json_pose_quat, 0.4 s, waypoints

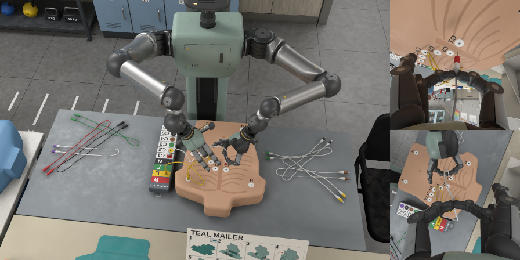R 578 -1 328, -13 44 -89, 94 34 3, 0, tips 0 -10 130, 23 77 145, 0 4 132, -23 78 145. L 522 86 169, 20 -50 -84, 91 41 -2, 0, tips 0 12 130, 23 -79 145, 0 -6 132, -23 -78 145. Base. Camera 1401 5 1571, -59 -3 -81, -3 100 -2
{"right": {"position": [0.578, -0.001, 0.328], "rotation": [0.182, -0.554, -0.799, -0.147], "gripper": 0.000, "thumb": [0.000, -0.010, 0.130], "index": [0.023, 0.077, 0.145], "middle": [0.000, 0.004, 0.132], "ring": [-0.023, 0.078, 0.145]}, "left": {"position": [0.522, 0.086, 0.169], "rotation": [0.228, 0.521, 0.807, -0.161], "gripper": 0.000, "thumb": [0.000, 0.012, 0.130], "index": [0.023, -0.079, 0.145], "middle": [0.000, -0.006, 0.132], "ring": [-0.023, -0.078, 0.145]}, "base": [0.000, 0.000, 0.000]}

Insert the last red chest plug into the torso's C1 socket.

{"right": {"position": [0.582, 0.005, 0.307], "rotation": [0.184, -0.552, -0.803, -0.130], "thumb": [0.000, -0.003, 0.125], "middle": [0.000, -0.008, 0.124], "ring": [-0.023, 0.077, 0.145]}, "left": {"position": [0.523, 0.087, 0.146], "rotation": [0.228, 0.522, 0.806, -0.159], "thumb": [0.000, -0.002, 0.121], "index": [0.023, -0.078, 0.145], "middle": [0.000, 0.015, 0.116], "ring": [-0.023, -0.079, 0.145]}, "base": [0.000, 0.000, 0.001]}
